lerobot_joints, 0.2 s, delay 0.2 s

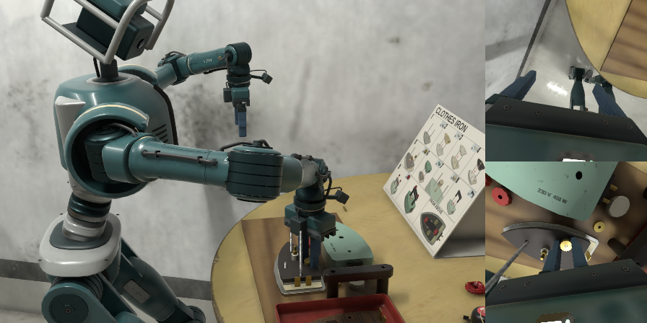R joints 95 41 -113 105 89 -70 29, 440 -174 831, 0 0 -100, 56 -83 0, 20. L joints 95 73 -77 126 -78 104 -126, 340 297 1008, 0 1 -100, 0 -100 -1, 110. Torso joints 352. Base. Camera 203 -1235 1467, 9 93 -35, 99 -10 -4
{"right_j1.pos": 95.4, "right_j2.pos": 40.7, "right_j3.pos": -113.3, "right_j4.pos": 104.8, "right_j5.pos": 89.0, "right_j6.pos": -69.7, "right_j7.pos": 29.0, "right_grip.pos": 18, "left_j1.pos": 95.3, "left_j2.pos": 73.5, "left_j3.pos": -77.0, "left_j4.pos": 126.3, "left_j5.pos": -77.9, "left_j6.pos": 103.9, "left_j7.pos": -125.7, "left_grip.pos": 100, "t1.pos": 352.1, "forward.pos": 0.0, "left.pos": 0.0, "turn_left.pos": 0.0}

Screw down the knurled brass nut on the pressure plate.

{"right_j1.pos": 95.7, "right_j2.pos": 41.0, "right_j3.pos": -112.9, "right_j4.pos": 105.2, "right_j5.pos": 89.2, "right_j6.pos": -70.2, "right_j7.pos": 57.3, "right_grip.pos": 0, "left_j1.pos": 95.9, "left_j2.pos": 73.2, "left_j3.pos": -76.6, "left_j4.pos": 125.9, "left_j5.pos": -77.3, "left_j6.pos": 104.6, "left_j7.pos": -125.6, "left_grip.pos": 100, "t1.pos": 347.6, "forward.pos": -0.2, "left.pos": 0.1, "turn_left.pos": 0.0}
